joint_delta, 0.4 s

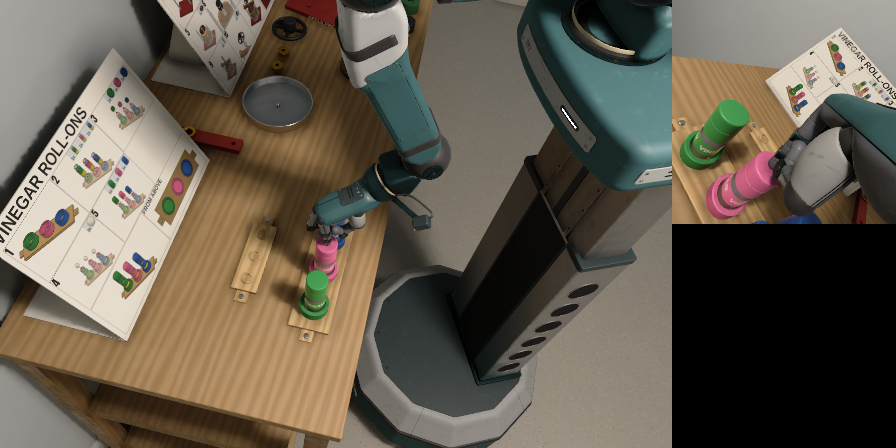R joints 0 82 126 -74 1, 411 13 128, 16 0 -99, 99 -2 16, 0, tips 22 44 80, 17 47 124, 7 44 75. Torso joints 972. Base. Camera 577 514 987, -18 -52 -84, -97 22 8

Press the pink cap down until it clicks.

R503505490522494500t500500499i499501500m500500500 T498 B500500500
